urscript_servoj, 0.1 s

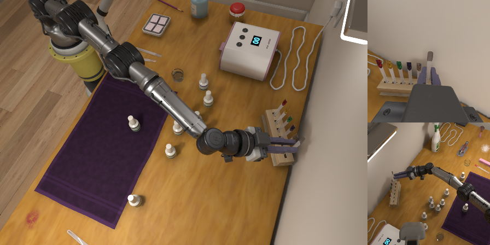R joints -25 76 13 21 78 44 -96, 653 483 123, 28 88 -39, 95 -30 0, 10. Camera 783 168 775, -43 11 -89, 38 92 -7
servoj([-0.4359, 1.3225, 0.2329, 0.3700, 1.3588, 0.7684, -1.6763])
rq_move(222)

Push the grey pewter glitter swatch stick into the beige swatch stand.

servoj([-0.4347, 1.3283, 0.2376, 0.3660, 1.3644, 0.7684, -1.6848])
rq_move(233)
